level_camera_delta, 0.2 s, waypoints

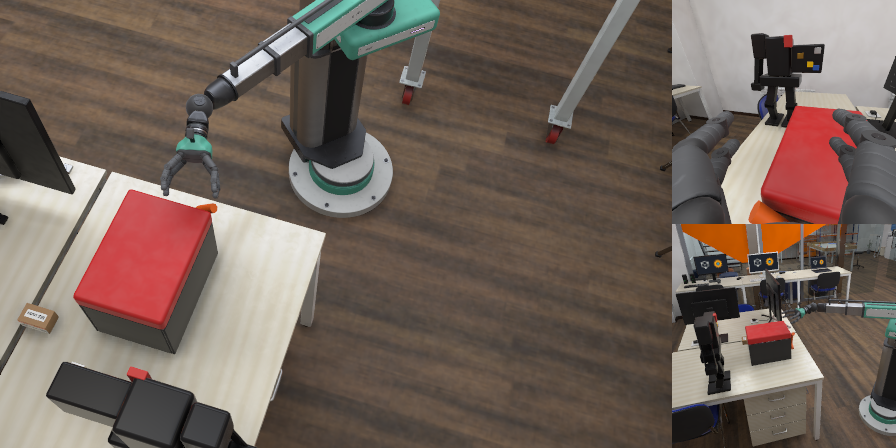R -274 1502 918, -1 12 -99, -100 0 1, 111, tips 18 -64 147, 18 63 147, -18 64 147, -18 -63 147. Camera 1870, 6 87 48, 100 -7 0

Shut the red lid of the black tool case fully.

R500479534490500501515t500491500i500510500m500510499r500490499
